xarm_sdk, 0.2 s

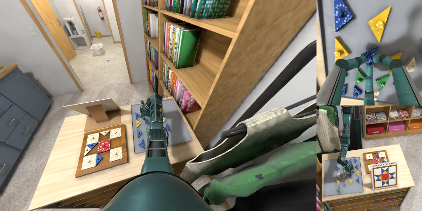R 617 72 881, 0 0 -100, -7 -100 0, 19, tips 0 -17 153, 16 9 153, -15 9 153. Base. Camera 110 -2 1571, 69 -1 -72, -2 -100 0
arm.set_servo_cartesian([616.6, 71.6, 881.2, -180.0, 0.1, -4.2])
arm.set_gripper_position(107)
arm.move_thumb(0.0, -16.7, 152.8)
arm.move_index(16.2, 9.4, 152.9)
arm.move_middle(-15.1, 8.7, 153.0)
base.move(0.0, 0.0, 0.0)

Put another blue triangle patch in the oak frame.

arm.set_servo_cartesian([616.6, 72.6, 871.2, -180.0, 0.1, -4.3])
arm.set_gripper_position(53)
arm.move_thumb(0.0, -11.7, 152.9)
arm.move_index(11.3, 6.4, 152.9)
arm.move_middle(-10.1, 5.7, 153.0)
base.move(0.1, 0.0, 0.0)
